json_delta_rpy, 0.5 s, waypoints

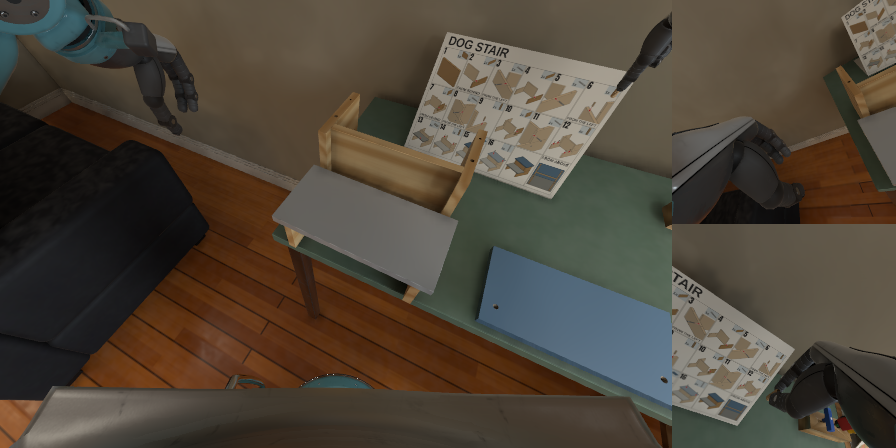R 621 -510 1111, 0 0 -100, 71 -70 0, 0, tips 16 38 124, 17 55 125, 7 45 63. L 495 239 1122, 1 0 -100, -100 1 -1, 40, tips 14 -19 124, 21 -74 126, 4 -74 125. Base. Camera 132 1 1370, 56 1 -83, 2 -100 0

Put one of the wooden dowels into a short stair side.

{"right": {"position": {"x": 8.8, "y": 179.8, "z": -0.6}, "rotation": {"roll": -0.1, "pitch": -0.1, "yaw": 29.9}, "thumb": {"thumb_x": 2.0, "thumb_y": 10.8, "thumb_z": -3.2}, "index": {"index_x": 1.6, "index_y": -11.8, "index_z": -4.9}, "middle": {"middle_x": 0.0, "middle_y": 0.0, "middle_z": -0.2}}, "left": {"position": {"x": 0.3, "y": 0.2, "z": -0.2}, "thumb": {"thumb_x": -0.2, "thumb_y": 0.5, "thumb_z": 0.1}, "index": {"index_x": 0.8, "index_y": -0.1, "index_z": -0.1}, "middle": {"middle_x": 0.0, "middle_y": 0.1, "middle_z": 0.0}}, "base": {"forward": 0.2, "left": 0.1, "turn_left": 0.0}}
